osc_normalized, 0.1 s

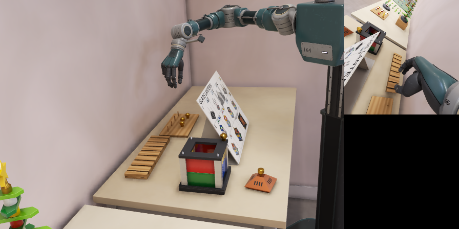R 478 -383 281, 0 1 -100, 87 49 0, 39, tips 15 20 124, 24 74 126, 6 74 125, -10 40 66, -21 39 59. Base. Camera 1222 892 714, -45 -81 -36, -85 51 -9

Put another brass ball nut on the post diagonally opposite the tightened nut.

[-0.077, -0.119, -0.037, -0.009, 0.001, 0.041, 0.18, 0.000, 0.000, 0.000, 0.000, 0.000, 0.000, 0.000, 0.000, 0.000, 0.000, 0.000, 0.000, 0.000, 0.000, 0.000, 0.000, 0.000, 0.000]
